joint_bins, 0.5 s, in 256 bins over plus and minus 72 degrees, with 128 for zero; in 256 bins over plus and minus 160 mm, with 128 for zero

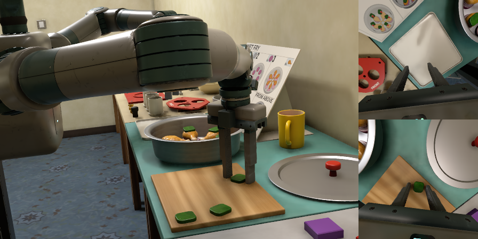R joints 104 53 -107 117 -85 81 28, 532 -280 25, 0 0 -100, 57 -82 0, 52. L joints 121 61 -114 119 -76 86 24, 500 347 113, 0 0 -100, -51 -86 0, 64. Torso joints 563. Base. Camera 244 -1159 391, 17 96 -24, 98 -20 -7

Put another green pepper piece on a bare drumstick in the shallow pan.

130 128 126 128 129 127 128 74 128 128 128 128 128 128 128 128 127 128 128 128
